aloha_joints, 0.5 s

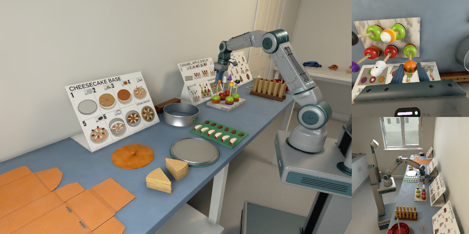R joints 28 36 -19 73 15 66 -28, 545 -388 169, 12 -5 -99, 35 94 -1, 34. Torso joints 480. Base. Camera 387 1042 544, 27 -87 -42, -95 -31 3
[0.493, 0.625, -0.323, 1.275, 0.255, 1.151, -0.486, 0.31, 0.480, 0.000, 0.000, 0.000]

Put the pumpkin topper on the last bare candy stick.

[0.494, 0.624, -0.323, 1.275, 0.255, 1.150, -0.486, 0.46, 0.480, 0.000, 0.000, -0.001]
